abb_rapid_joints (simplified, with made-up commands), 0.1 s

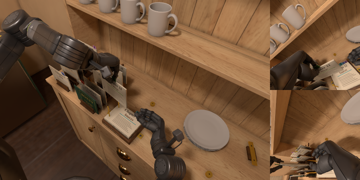R joints 37 42 -33 108 -90 43 -105, 484 -58 173, -13 99 -2, 91 12 -40, 20, tips 16 29 124, 21 64 126, 4 64 126, -12 65 122, -28 66 109. L joints 111 29 -83 113 69 -101 90, 461 79 269, 9 2 -100, -97 -20 -9, 0, tips 16 -39 124, 18 -54 125, 6 -45 63, -10 -42 56, -22 -42 51. Torso joints 303. Base. Camera 219 -300 726, 45 47 -76, 75 -66 3
T_ROB_R: MoveAbsJ [36.6,41.7,-32.8,108.2,-89.8,42.7,-104.7], v10, fine, tool0;
T_ROB_R: g_MoveTo 20.0;
T_ROB_R: Set_thumb [15.6,29.4,124.5];
T_ROB_R: Set_index [20.6,64.4,125.9];
T_ROB_R: Set_middle [4.1,64.3,125.8];
T_ROB_R: Set_ring [-12.4,64.6,121.7];
T_ROB_R: Set_little [-27.8,66.4,108.9];
T_ROB_L: MoveAbsJ [111.3,29.2,-83.0,112.5,69.4,-101.4,90.1], v10, fine, tool0;
T_ROB_L: g_MoveTo 0.0;
T_ROB_L: Set_thumb [15.5,-39.4,123.7];
T_ROB_L: Set_index [17.7,-53.9,125.4];
T_ROB_L: Set_middle [6.1,-44.8,63.3];
T_ROB_L: Set_ring [-10.4,-42.1,56.1];
T_ROB_L: Set_little [-21.9,-41.8,50.8];
Set_torso [303.3];
Set_base [0.0,0.0,0.0];

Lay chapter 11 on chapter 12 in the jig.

T_ROB_R: MoveAbsJ [33.8,38.7,-29.3,108.2,-85.9,37.9,-120.6], v150, fine, tool0;
T_ROB_R: g_MoveTo 20.1;
T_ROB_R: Set_thumb [15.6,29.1,124.3];
T_ROB_R: Set_index [20.6,64.3,125.9];
T_ROB_R: Set_middle [4.1,64.4,125.8];
T_ROB_R: Set_ring [-12.4,64.7,121.7];
T_ROB_R: Set_little [-27.7,66.4,108.8];
T_ROB_L: MoveAbsJ [112.7,24.7,-85.1,109.4,69.7,-100.0,92.3], v300, fine, tool0;
T_ROB_L: Set_thumb [18.0,-51.9,119.4];
T_ROB_L: Set_index [19.1,-40.5,119.8];
T_ROB_L: Set_middle [6.0,-44.8,63.2];
T_ROB_L: Set_ring [-10.7,-42.3,56.0];
T_ROB_L: Set_little [-21.1,-41.1,51.2];
Set_base [0.0,0.1,0.0];
